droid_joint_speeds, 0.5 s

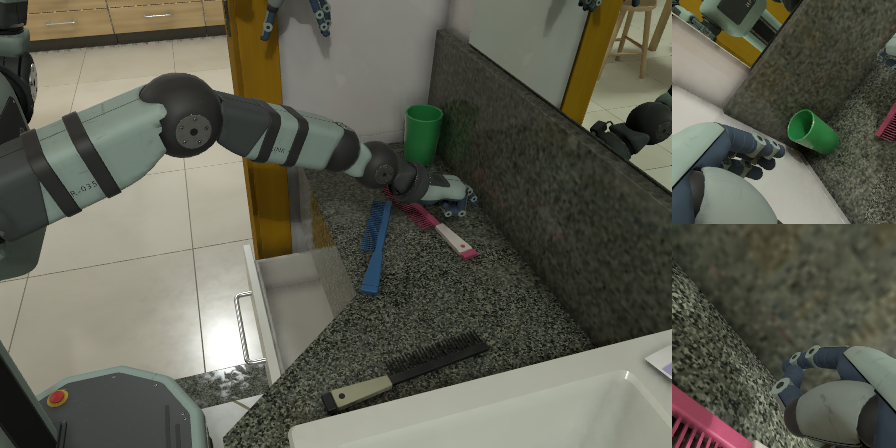R joints 110 -15 6 53 13 -2 9, 749 -65 819, 30 0 -95, 95 0 30, 0, tips 27 65 79, 24 92 102, 5 34 54, -8 32 49. L joints 166 7 22 95 27 -35 -7, 542 151 1081, 0 0 -100, -100 0 0, 81, tips 13 10 103, 18 -89 104, 3 -89 105, -11 -90 102. Torso joints 597. Camera 374 -678 1362, 21 75 -63, 96 -27 0

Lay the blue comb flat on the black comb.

[0.34, 0.04, 0.12, 0.18, 0.14, -0.62, 0.11, 1.00, 0.000, 0.000, 0.000, 0.000, 0.000, 0.000, 0.000, 0.000, 0.000, 0.000, 0.000, 0.000, 0.00, 0.00, 0.00, 0.00, 0.00, 0.00, 0.00, 0.00, 0.000, 0.000, 0.000, 0.000, 0.000, 0.000, 0.000, 0.000, 0.000, 0.000, 0.000, 0.000, 0.000]
